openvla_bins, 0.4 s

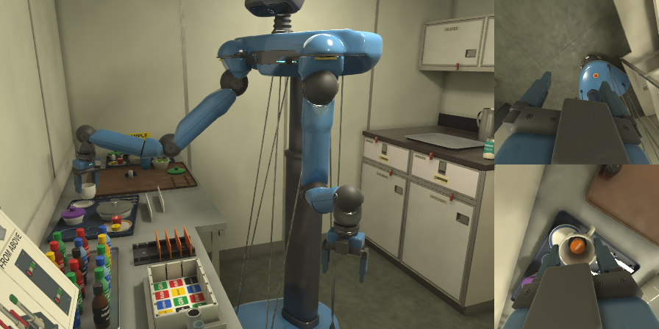R -648 92 1532, -14 93 35, 54 -23 81, 65. L 273 306 1074, 1 96 27, -88 -12 46, 94. Base. Camera 1445, -1 -96 -26

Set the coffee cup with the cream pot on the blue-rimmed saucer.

117 132 112 129 130 128 159 128 128 128 128 128 128 255 128 128 128
